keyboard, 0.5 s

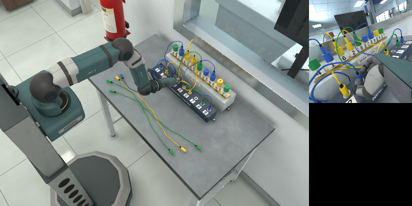R 91 1258 1058, 23 46 86, 97 -1 -25, 12, tips 17 28 107, 17 66 107, 6 43 74. Base. Camera 2125, -1 82 57, 100 1 0

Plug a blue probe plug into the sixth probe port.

> a38 r70 s39 k4 x1 thumb 0 1 0
